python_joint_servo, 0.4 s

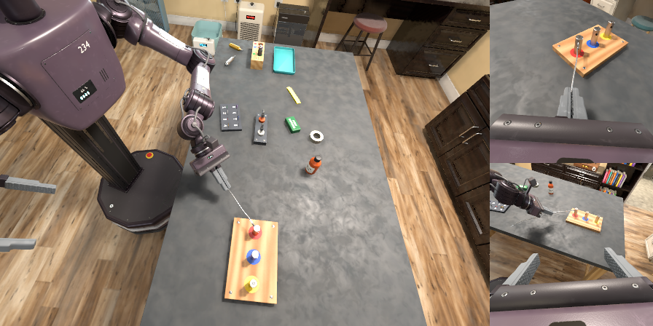R joints 116 136 -68 144 -69 35 -105, 324 -351 272, 74 39 -55, 58 -79 22, 110. L joints 54 23 -64 101 -37 -54 -94, 586 -75 69, 71 -38 -60, -47 -88 0, 1. Torso joints 620. Camera 711 -341 703, -13 50 -86, 93 36 6
right.servo_j([2.024, 2.366, -1.179, 2.513, -1.209, 0.615, -1.829])
right.gripper.move(0.110)
left.servo_j([0.936, 0.401, -1.122, 1.760, -0.652, -0.935, -1.636])
left.gripper.move(0.001)
torso.move(0.620)

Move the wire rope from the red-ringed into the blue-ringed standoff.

right.servo_j([2.023, 2.365, -1.182, 2.510, -1.208, 0.613, -1.832])
left.servo_j([0.928, 0.349, -1.195, 1.822, -0.582, -1.096, -1.588])
left.gripper.move(0.000)
